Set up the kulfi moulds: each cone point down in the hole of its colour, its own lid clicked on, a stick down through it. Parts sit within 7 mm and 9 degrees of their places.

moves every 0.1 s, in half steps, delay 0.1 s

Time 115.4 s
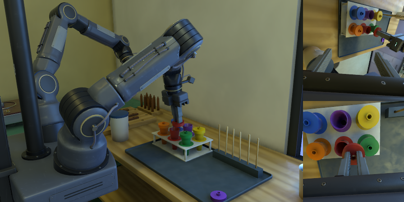C515 R524602550512599508558500419012e522514473 L486576599538576448545435438091e410495584

R491500513
R497498503
hold
hold
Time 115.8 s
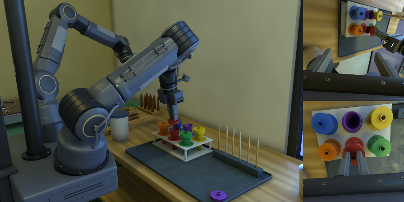C515 R522603555513599509558500419012e520515477 L486576599538576448545435438091e410495584

hold
hold
hold
R500500494
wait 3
R497510497
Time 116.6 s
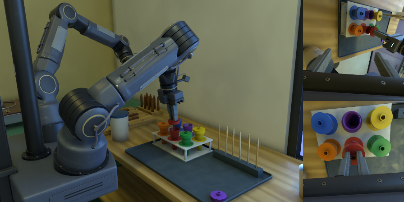C515 R522603554513599509558500419012e521515477 L486576599538576448545435438091e410495584

R496524496
R494528495
R494526495
R498518496
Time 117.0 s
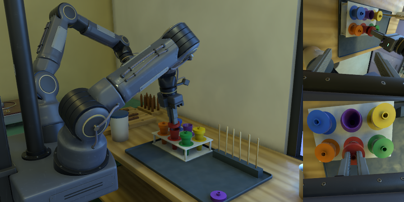C515 R521607554513599509558500419012e521516478 L486576599538576448545435438091e410495584

R501510499
R506504503
R507502504497500503500
R504504501495498509500
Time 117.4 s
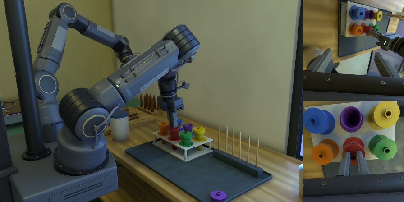C515 R522610554513599509558500419012e521517479 L486576599538576448545435438091e410495584

R501508499491500513500
R501510499489500515500
R499510499489500515500
hold
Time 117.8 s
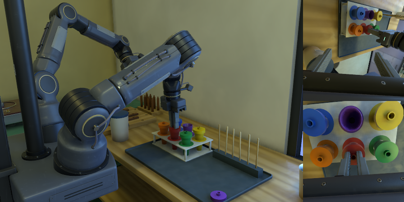C515 R522612555504600503558500419012e523522481 L486576599538576448545435438091e410495584

hold
hold
R500512497
R500520497
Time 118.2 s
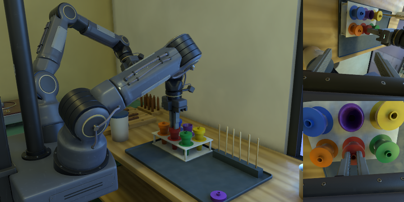C515 R522612555500600500558500419012e523524482 L486576599538576448545435438091e410495584

R498528496
R498536496
Re510526504
hold
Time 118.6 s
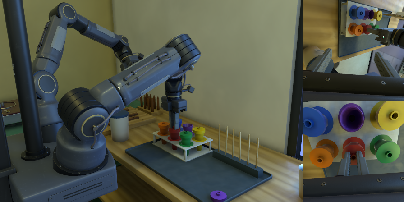C515 R522613555501600500558500419012e523524483 L485575599538576448544435438091e410495584

R500536494
hold
R500534494
R500522494
R500510494
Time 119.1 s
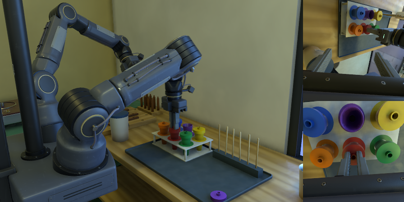C515 R522613555501600500558500419012e524525482 L486576599538576448545435438091e411496584

R500496494
R497484494500500500500
R497482494
hold
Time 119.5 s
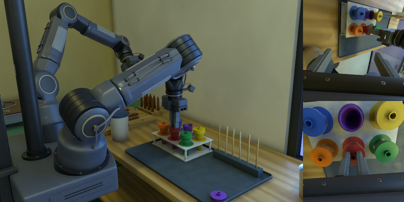C515 R522611555500600500558500419012e523524481 L486576599538576448545435438091e410495584

hold
hold
R500504500
R500508500
R500510497
